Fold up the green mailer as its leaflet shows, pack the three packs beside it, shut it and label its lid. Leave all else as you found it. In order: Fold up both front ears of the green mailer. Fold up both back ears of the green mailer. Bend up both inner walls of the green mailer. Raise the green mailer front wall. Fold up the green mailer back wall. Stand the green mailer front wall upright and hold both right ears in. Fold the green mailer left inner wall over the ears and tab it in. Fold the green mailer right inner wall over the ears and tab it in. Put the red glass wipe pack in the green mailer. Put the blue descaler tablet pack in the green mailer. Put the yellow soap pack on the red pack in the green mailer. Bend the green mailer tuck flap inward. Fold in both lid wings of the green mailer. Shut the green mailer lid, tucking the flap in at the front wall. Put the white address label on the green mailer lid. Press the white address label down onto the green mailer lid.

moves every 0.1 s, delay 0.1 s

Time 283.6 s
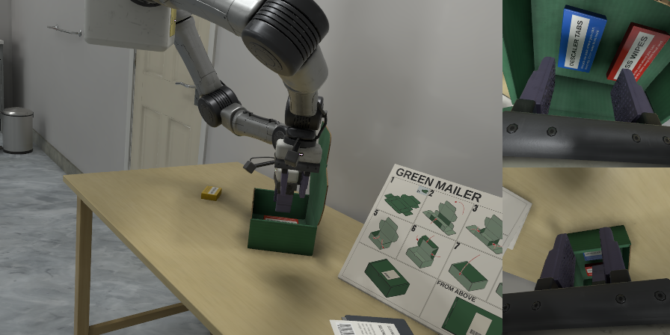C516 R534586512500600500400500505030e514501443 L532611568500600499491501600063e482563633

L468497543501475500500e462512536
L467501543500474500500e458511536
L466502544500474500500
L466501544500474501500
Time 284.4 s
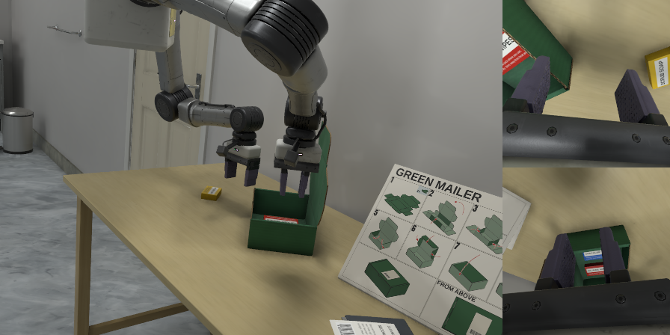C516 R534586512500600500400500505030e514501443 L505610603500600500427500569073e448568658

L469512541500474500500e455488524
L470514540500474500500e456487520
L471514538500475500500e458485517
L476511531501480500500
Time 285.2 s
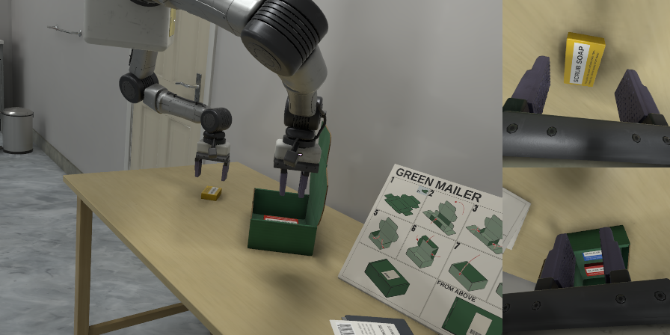C516 R534587512500600500400500505030e514501443 L485618629500600500401500516073e416558672

hold
L502508505500500500497
L504516510500500500497
L505521513
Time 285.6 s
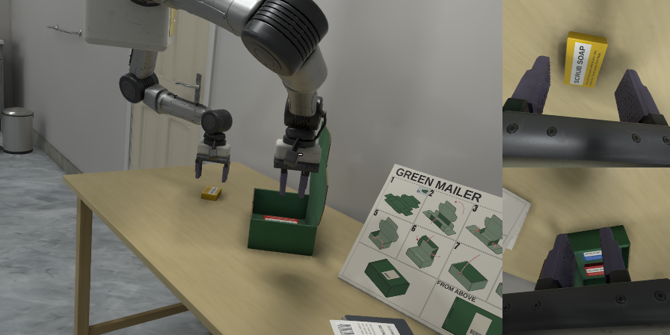C516 R534587512500600500400500505030e514501443 L485622631500600500401500516071e417558672

L504524512500499500497
L502524508
L501520502500500500497
L501515500
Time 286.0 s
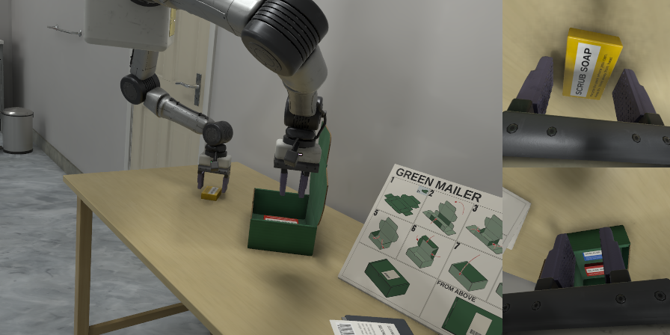C516 R534587512500600500400500505030e514501443 L486632635500600500401500516065e418560670

L500511500500500500497
hold
L499502500500500500497
hold
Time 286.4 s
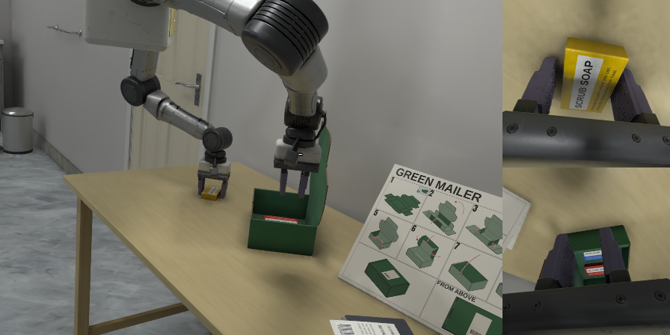C516 R534587512500600500400500505030e514501443 L486635635500600500401500516059e418560669

L500500500500500500497
hold
L500500500500500500497
hold
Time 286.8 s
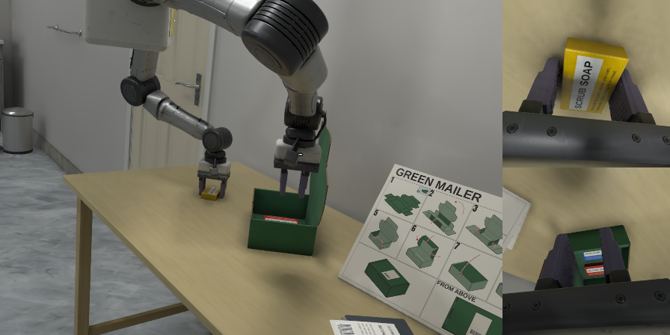C516 R534587512500600500400500505030e514501443 L486635635500600500401500516053e418560669

L500500500500500500497
hold
L500500500500500500497
hold
L500500500500500500497
L500500500500500500497
L500500500500500500497
L500500500500500500497
L500500500500500500497
L500498500500500500497
L500490500500502500497e502497507
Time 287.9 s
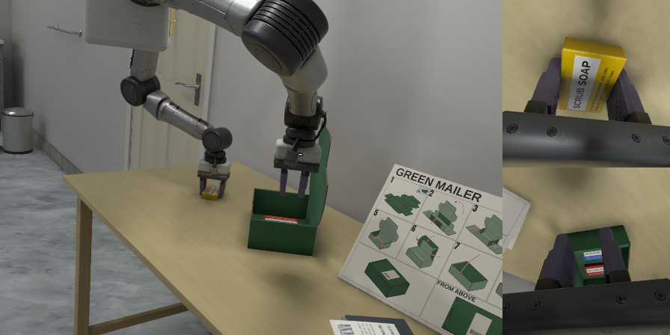C516 R534587512500600500400500505030e514501443 L486635635500600500401500516050e418560669

L501481499500504500497e503494511
L507471495500511500497
L512463489500518500497
L517462485500522500497
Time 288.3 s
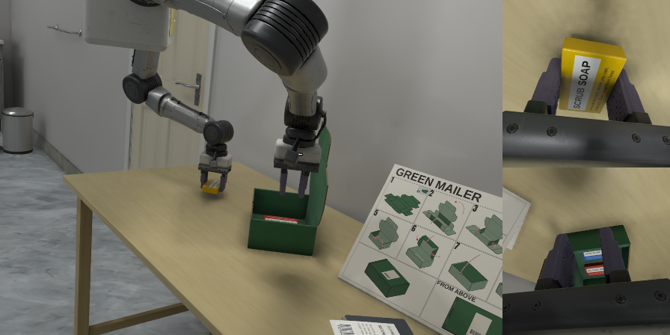C516 R534587512500600500400500505030e514501443 L488625633500600500404500528050e422558675

L519465481500525500497
L524474476500526500497
L530483471500525500497
L534492467500525500497
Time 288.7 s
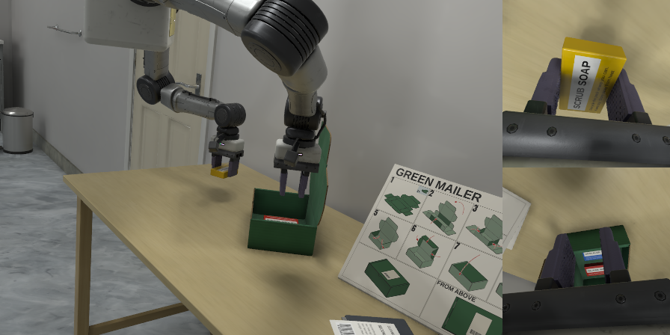C516 R534587512500600500400500505030e514501443 L498612624500600500421500561050e437560674

L537497464500525500497
L538500463500525501497
L538500463500525500500
L538499463500525500497
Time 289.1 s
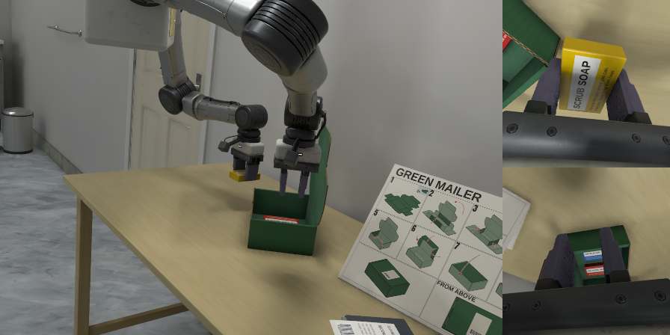C516 R534587512500600500400500505030e514501443 L514610609500600500450500587050e457564663

L537499463499526500500e548497473
L537499463499525500500e546493473
L536499465500524500500
L530499471500520499500
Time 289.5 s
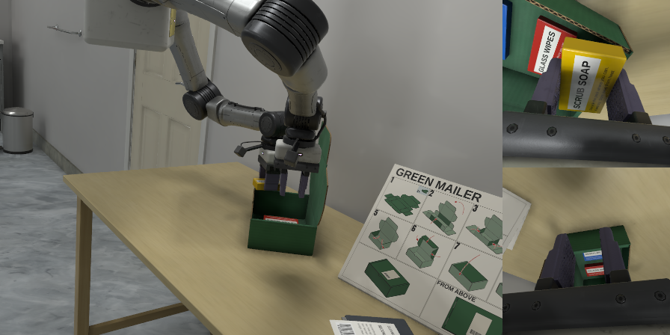C516 R534586512500600500400500505030e514501443 L531610593500600500486500599050e478561651

L521500479499514499497
L510500490500507500497
L503500497500502500497
L500500500500500500497
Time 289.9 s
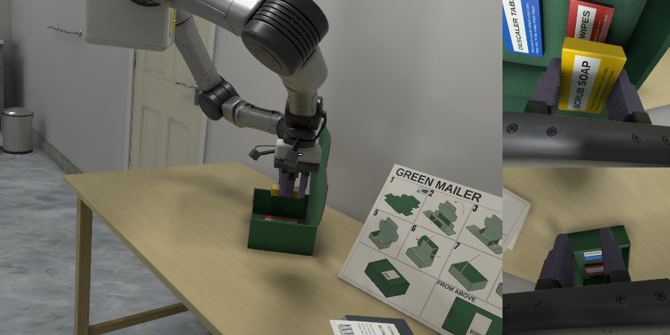C516 R534587512500600500400500505030e514501443 L539610585500600500505500600050e484559645

L499500501500500500497
L500501501500500500497
L500509500500500500497
L500519500500500500497
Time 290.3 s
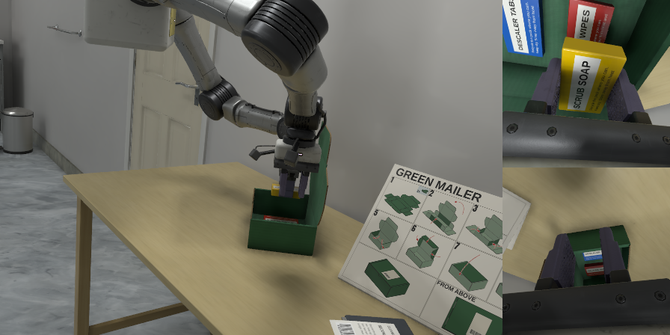C516 R534587512500600500400500505030e514501443 L539610585500600500505500600050e484559645

L499528500
L500532500
L500530500
L500524500
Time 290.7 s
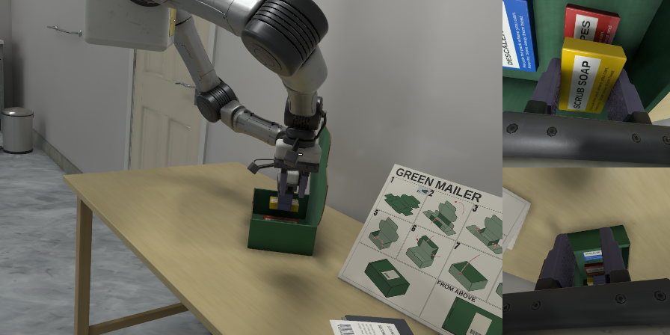C516 R534587512500600500400500505030e514501443 L539622585500600500505500600050e483561642

L500516500
L500509500500500500510
L500504500500500500509
L500501500
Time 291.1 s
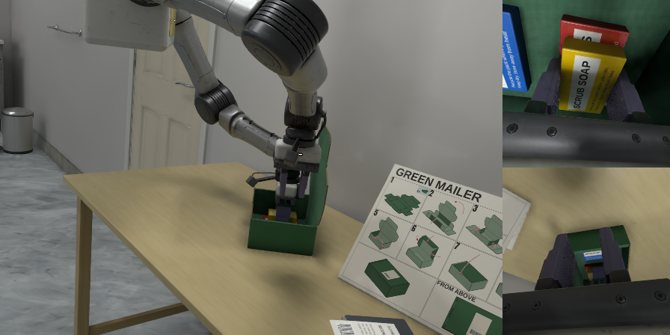C516 R534587512500600500400500505030e514501443 L539630585500600500505500600050e482562639

hold
hold
hold
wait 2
R502498503502500500510 L500487500
